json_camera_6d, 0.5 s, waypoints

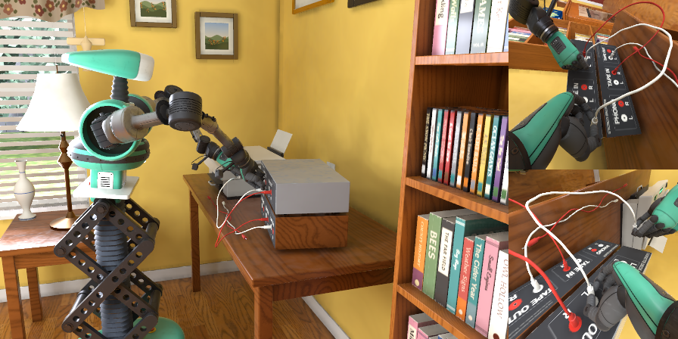R 41 77 1662, 76 65 3, -18 17 97, 2, tips 20 33 107, 19 56 107, 7 45 62, -10 43 56, -22 42 51. L -48 34 1872, 66 64 40, -50 -4 87, 1, tips 17 -34 106, 19 -57 108, 7 -45 64, -10 -43 57, -21 -42 52. Base. Camera 1380, 0 -98 -22
{"right": {"position": [0.041, 0.077, 1.662], "rotation": [-0.626, 0.741, -0.244, -0.180, 0.167, 0.969], "gripper": 0.002, "thumb": [0.020, 0.033, 0.107], "index": [0.019, 0.056, 0.107], "middle": [0.007, 0.045, 0.062], "ring": [-0.010, 0.043, 0.056], "little": [-0.022, 0.042, 0.051]}, "left": {"position": [-0.048, 0.034, 1.872], "rotation": [-0.570, 0.769, -0.290, -0.495, -0.040, 0.868], "gripper": 0.001, "thumb": [0.017, -0.034, 0.106], "index": [0.019, -0.057, 0.108], "middle": [0.007, -0.045, 0.064], "ring": [-0.010, -0.043, 0.057], "little": [-0.021, -0.042, 0.052]}, "base": [0.000, 0.000, 0.000]}

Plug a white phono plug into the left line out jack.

{"right": {"position": [0.037, 0.075, 1.660], "rotation": [-0.633, 0.739, -0.230, -0.159, 0.167, 0.973], "gripper": 0.000, "thumb": [0.020, 0.043, 0.102], "index": [0.020, 0.047, 0.103], "middle": [0.007, 0.045, 0.063], "ring": [-0.010, 0.042, 0.056], "little": [-0.022, 0.042, 0.051]}, "left": {"position": [-0.047, 0.034, 1.873], "rotation": [-0.571, 0.768, -0.290, -0.495, -0.040, 0.868], "gripper": 0.000, "thumb": [0.018, -0.038, 0.104], "index": [0.019, -0.053, 0.106], "middle": [0.007, -0.045, 0.063], "ring": [-0.010, -0.043, 0.057], "little": [-0.021, -0.042, 0.052]}, "base": [0.000, 0.000, 0.000]}
